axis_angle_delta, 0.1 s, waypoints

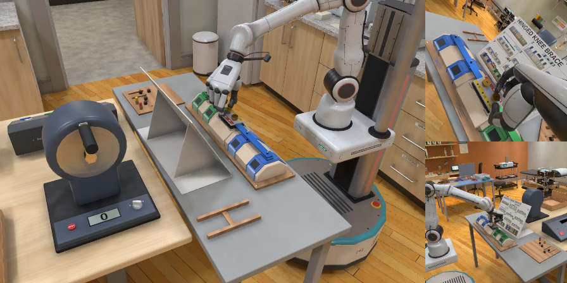R 556 -56 96, 0 0 -100, 84 54 0, 16, tips 20 39 154, 29 89 156, 9 63 99, -14 59 88, -30 58 79. Base. Camera 1108 1013 825, -34 -73 -59, -91 41 2

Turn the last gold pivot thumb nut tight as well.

position: 0.1 0.0 0.1; rotation: 0.24 -0.92 -0.32 0.1; gripper: 0.8; thumb: -1.3 0.6 0.0; index: 1.3 -0.6 0.0; middle: 0.0 0.0 0.0; ring: 0.0 0.0 0.0; little: 0.0 0.0 -0.1
base: 0.0 -0.1 0.0
